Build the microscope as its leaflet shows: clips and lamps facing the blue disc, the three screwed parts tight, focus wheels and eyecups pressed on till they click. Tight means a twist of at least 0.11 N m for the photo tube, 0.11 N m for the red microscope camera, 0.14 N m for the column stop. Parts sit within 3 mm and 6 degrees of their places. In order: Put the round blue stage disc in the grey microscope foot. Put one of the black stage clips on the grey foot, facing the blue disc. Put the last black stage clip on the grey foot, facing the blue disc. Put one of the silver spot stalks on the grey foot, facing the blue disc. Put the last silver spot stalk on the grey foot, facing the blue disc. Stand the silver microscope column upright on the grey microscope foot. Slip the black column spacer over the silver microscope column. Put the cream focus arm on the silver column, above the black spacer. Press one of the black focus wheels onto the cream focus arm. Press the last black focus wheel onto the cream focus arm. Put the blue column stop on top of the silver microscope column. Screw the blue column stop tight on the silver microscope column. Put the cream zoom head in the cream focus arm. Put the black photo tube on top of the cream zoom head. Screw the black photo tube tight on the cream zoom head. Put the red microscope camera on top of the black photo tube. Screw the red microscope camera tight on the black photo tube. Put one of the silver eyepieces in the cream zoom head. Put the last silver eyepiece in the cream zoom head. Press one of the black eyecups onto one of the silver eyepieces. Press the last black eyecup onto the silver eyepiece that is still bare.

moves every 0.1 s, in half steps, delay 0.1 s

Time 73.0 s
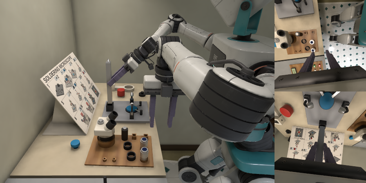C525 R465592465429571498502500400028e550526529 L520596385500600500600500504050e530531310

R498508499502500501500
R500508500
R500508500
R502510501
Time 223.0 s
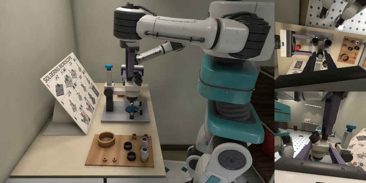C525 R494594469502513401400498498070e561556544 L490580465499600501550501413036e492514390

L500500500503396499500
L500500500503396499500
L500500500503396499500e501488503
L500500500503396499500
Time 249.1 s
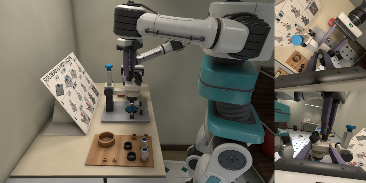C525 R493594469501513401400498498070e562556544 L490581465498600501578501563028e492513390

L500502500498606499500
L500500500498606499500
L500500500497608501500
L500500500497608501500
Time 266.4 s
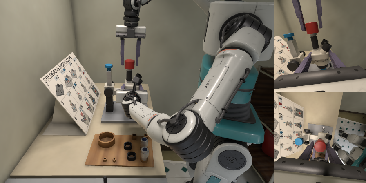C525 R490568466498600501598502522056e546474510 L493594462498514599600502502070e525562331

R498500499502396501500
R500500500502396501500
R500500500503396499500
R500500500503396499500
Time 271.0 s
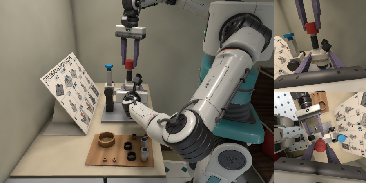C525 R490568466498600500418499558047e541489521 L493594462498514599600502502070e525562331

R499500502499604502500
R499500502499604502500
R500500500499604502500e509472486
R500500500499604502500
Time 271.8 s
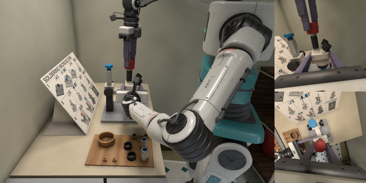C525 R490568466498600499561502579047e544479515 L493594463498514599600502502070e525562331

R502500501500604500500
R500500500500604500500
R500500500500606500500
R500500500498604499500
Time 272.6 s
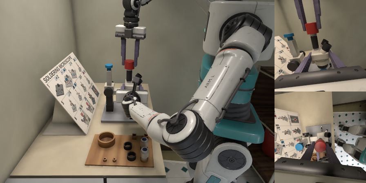C525 R490568466497600500597503476047e547472507 L493594462498514599600502502070e525562331

R500500500500498500514
R500500500500498500509
hold
hold
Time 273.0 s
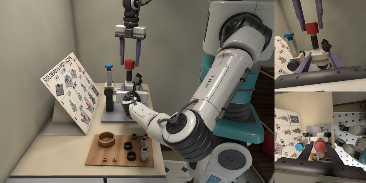C525 R490568466497600500597503477061e547472507 L493594462498514599600502502070e525562331

hold
hold
R500500500500490500500
R500500500503452499500
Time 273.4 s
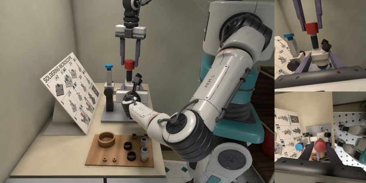C525 R490568466497600500598503480056e547472508 L493594462498514599600502502070e525562331

R502500501503414499500
R500500500502398501500
R500500500502396501500
R500500500503396499500e493520519
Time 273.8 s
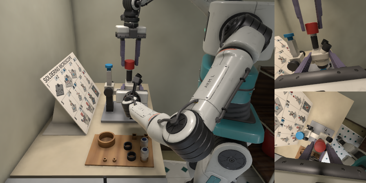C525 R490568466497600500587502550056e545477513 L493594462498514599600502502070e525562331

R500500500503396499500
R500500500502396501500
R500500500502396501500
R500500500502396501500
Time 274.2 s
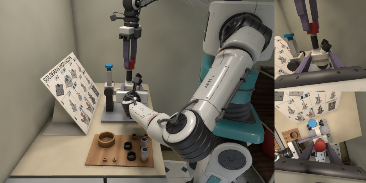C525 R490568466497600500524501597056e543482517 L493594462498514599600502502070e525562331

R500500500503396499500
R500500500503396499500
R498500499502396501500e496518509
R500502500502396501500
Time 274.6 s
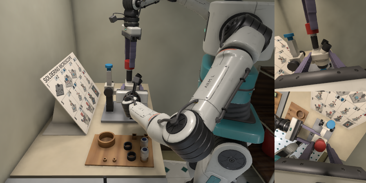C525 R490568466497600500447499585056e542487520 L493594462498514599600502502070e525562331

R501500498503396499500
R500500500503396499500
R500500500503396499500
R500500500502396501500e497514507
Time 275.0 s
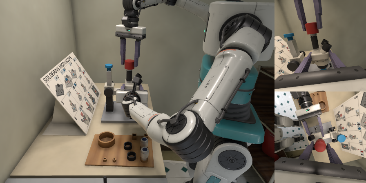C525 R490568466498600500402498520056e540492522 L493594462498514599600502502070e525562331

R500500500502396501500
R500500500503396499500
R500502500503396499500
R500500500503396499500e496514503
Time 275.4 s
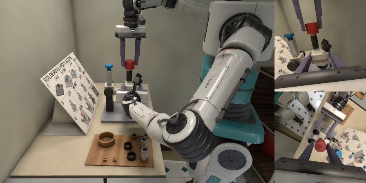C525 R490568466498600500417498444056e539496523 L493594462498514599600502502070e525562331

R500500500503396499500
R500500500502396501500
R500500500502396501500
R500500500504396500500e498508499
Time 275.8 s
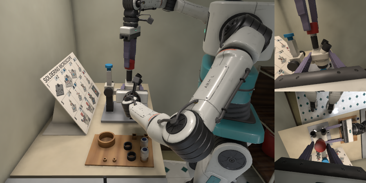C525 R490568466498600500483499401056e539499524 L493594462498514599600502502070e525562331

R500500500503406499500
R500500500502444501500
R500500500500482500500
R500500500
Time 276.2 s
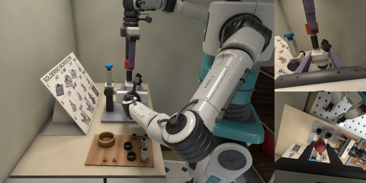C525 R490568466498600500528501404056e538500524 L493594462498514599600502502070e525562331

R500500500500500500460
R500502500500500500460
R500500500500502500460
R500500500
R500500500502500501460
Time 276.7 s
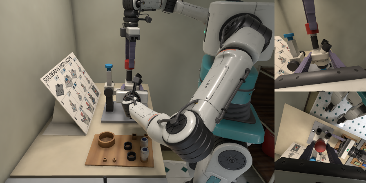C525 R490568466498600500528501404047e538500524 L493594462498514599600502502070e525562331

R500500500500500500490
R499500502500510500490
R499500502500548500490
R500500500500586500500
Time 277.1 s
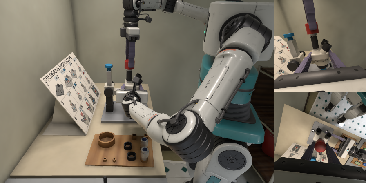C525 R490568466498600500520501402047e538500524 L493594462498514599600502502070e525562331

R500500500497602501500e504482497
R499500502497604501500
R499500502498604499500
R500500500498606499500
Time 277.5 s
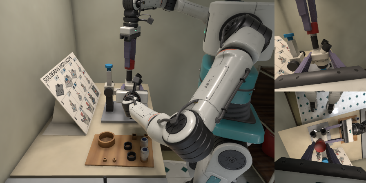C525 R490568466498600500446499416047e539497524 L493594463498514599600502502070e525562331

R500500500499606502500
R500500500499604502500e505478494
R499500502497604501500
R499500502497604501500
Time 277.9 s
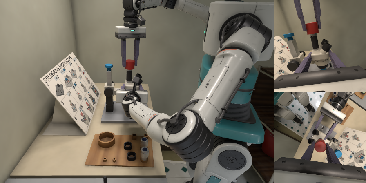C525 R490568466498600500402498481047e540493523 L493594463498514599600502502070e525562331

R499500502497604501500
R500500500499604502500e506476492
R500500500499604502500
R500500500497604501500
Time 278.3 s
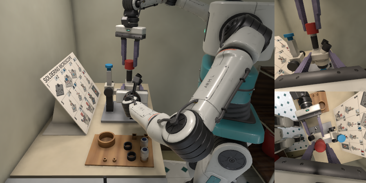C525 R490569466498600500418498558047e541489521 L493594463498514599600502502070e525562331

R499500502497604501500
R500500500499604502500e509474486
R500500500500604500500
R500500500500604500500
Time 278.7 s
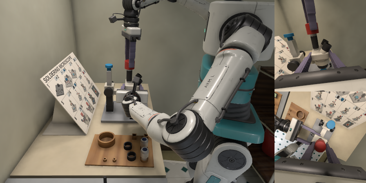C525 R490569466498600500485500599047e542485519 L493594463498514599600502502070e525562331

R502500501499604502500
R502500501499604502500e511470481
R500500500498604499500
R500500500498604499500
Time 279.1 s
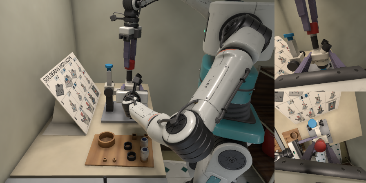C525 R490569466498600500561502579047e544479515 L493594462498514599600502502070e525562331

R500500500500604500500
R500500500500604500500
R500500500497606501500
R500500500499594502500
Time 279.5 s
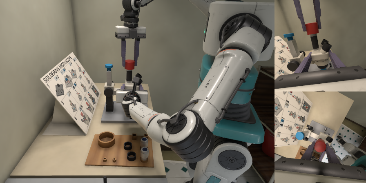C525 R490569466498600500599502511047e546474510 L493594462498514599600502502070e525562331

R500500500500554500500
R500500500500518500500
hold
hold
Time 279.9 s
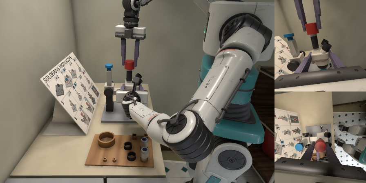C525 R490569466498600500597502476047e547473508 L493594462498514599600502502070e525562331

R500500500500500500514
R500500500500500500509
hold
hold
R500500500502488501500
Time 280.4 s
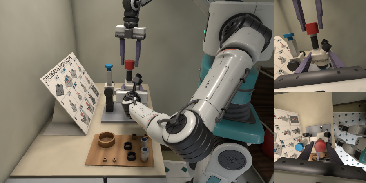C525 R490569466498600500597502476056e547473508 L493594462498514599600502502070e525562331

R500500500502450501500
R500500500503414499500e493514519
R499500502503398499500
R499500502502396501500
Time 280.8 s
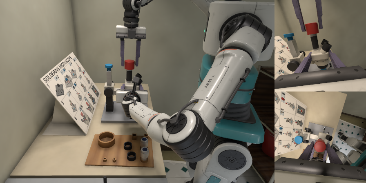C525 R490569466498600501595502532056e545476512 L493594462498514599600502502070e525562331

R500500500502396501500
R500500500503396499500
R500500500503396499500
R500500500502396501500
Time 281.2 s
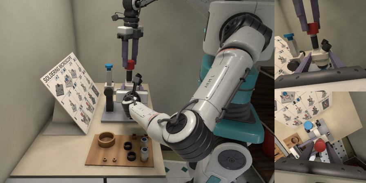C525 R490568466498600500543501590056e543482517 L493594462498514599600502502070e525562331

R500500500502396501500e494520513
R500500500503396499500
R500500500503396499500
R500500500502396501500
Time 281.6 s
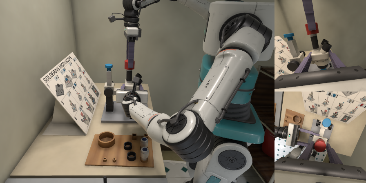C525 R490568466498600500465499594056e542487520 L493594462498514599600502502070e525562331

R500502500502396501500
R500502500503396499500e495516506
R500500500503396499500
R501500498503396499500
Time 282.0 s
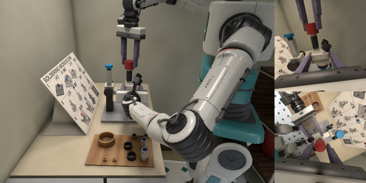C525 R490569466498600500408498539056e541491522 L493594462498514599600502502070e525562331

R500500500503396499500
R500500500503396499500
R500500500502396501500
R500500500502396501500e498510504
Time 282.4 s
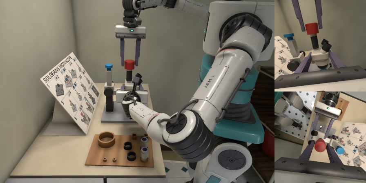C525 R490569466498600500408498461056e539496523 L493594462498514599600502502070e525562331

R500500500503396499500
R500500500503396499500
R500500500503396499500
R500500500502396501500
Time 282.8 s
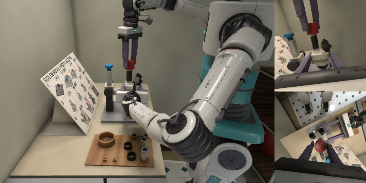C525 R490568466498600500464499407056e539498524 L493594462498514599600502502070e525562331

R500502500502396501500
R500500500503406499500e498506499
R500500500503444499500
R500500500502482501500
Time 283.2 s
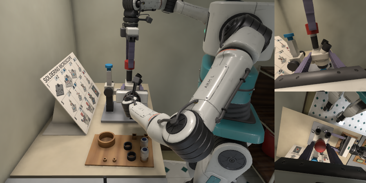C525 R490569466498600500527501404056e538500524 L493594462498514599600502502070e525562331

hold
R500500500500502500460
R500500500500502500460
R500500500500500500460
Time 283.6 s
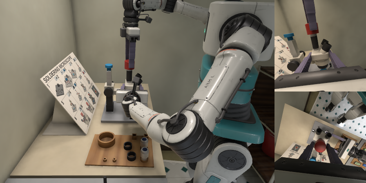C525 R490569466498600500528501404056e538500524 L493594462498514599600502502070e525562331

hold
R500500500500500500460
R500500500500500500490
R500500500500510500490
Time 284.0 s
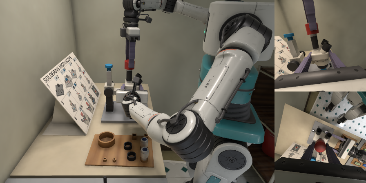C525 R490569466498600501528501404047e538500524 L493594462498514599600502502070e525562331

R500500500498550499490
R500500500497588501500
R500500500497602501500
R499500502497604501500e504484497
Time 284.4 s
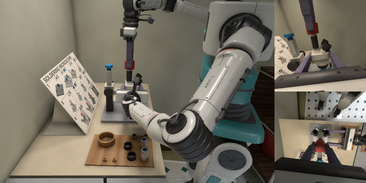C525 R490569466498600500473500404047e539499524 L493594463498514599600502502070e525562331

R500500500497604501500
R500500500497604501500
R499500502497604501500
R499500502497604501500e504480495
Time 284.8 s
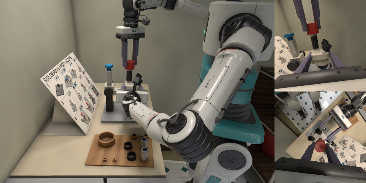C525 R490569466498600500412499453047e539496523 L493594463498514599600502502070e525562331

R500500500497604501500
R500500500499604502500
R499500502499604502500
R499500502497604501500
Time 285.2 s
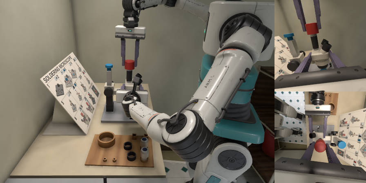C525 R490569466498600500405499531047e540492522 L493594463498514599600502502070e525562331

R499500502499604502500e508476493
R500500500499604502500
R500500500499604502500
R500500500499604502500
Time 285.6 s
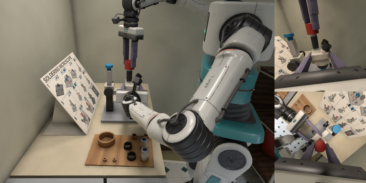C525 R490569466498600499456500590047e541488520 L493594463498514599600502502070e525562331

R499500502499606502500e509472486
R500500500500604500500
R502500501500604500500
R502500501500604500500
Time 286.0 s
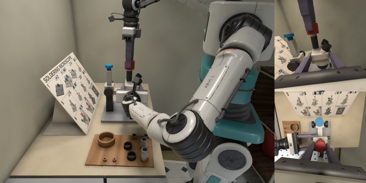C525 R490569466498600499535501594047e543483518 L493594462498514599600502502070e525562331

R502500501500604500500
R502500501500604500500
R500500500500604500500e510472474
R500500500500604500500
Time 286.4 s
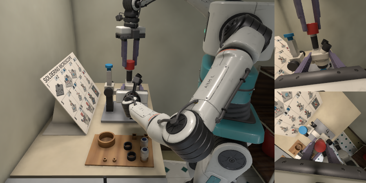C525 R490569466497600500592503540047e545477513 L493594462498514599600502502070e525562331

R500500500498604499500
R500500500498594499500
R500500500500556500500
hold
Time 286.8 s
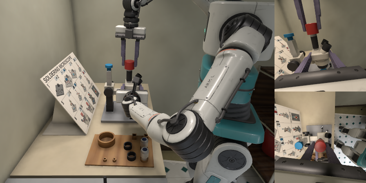C525 R490569466497600500597503477047e546473509 L493594462498514599600502502070e525562331

R500500500500502500500
hold
R500500500500500500514
R500500500500500500509
hold
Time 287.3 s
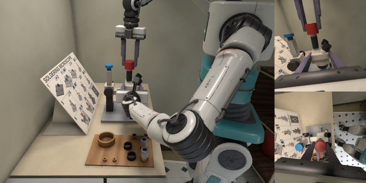C525 R490569466497600500597503476053e546473509 L493594462498514599600502502070e525562331

hold
hold
hold
R500500500500490500500
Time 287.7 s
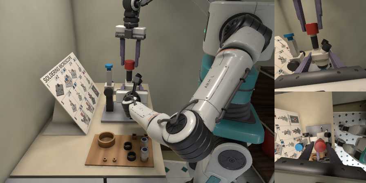C525 R490569466497600500597503476056e546473509 L493594462498514599600502502070e525562331

R500500500503450499500
R500500500503412499500
R500500500502398501500
R499500502502396501500
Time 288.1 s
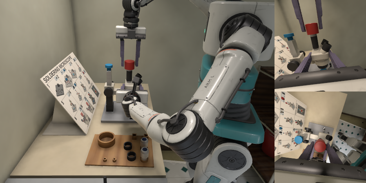C525 R490569466497600500595502532056e545477513 L493594462498514599600502502070e525562331

R500500500503396499500e492520516
R500500500503396499500
R500500500502396501500
R500500500502396501500
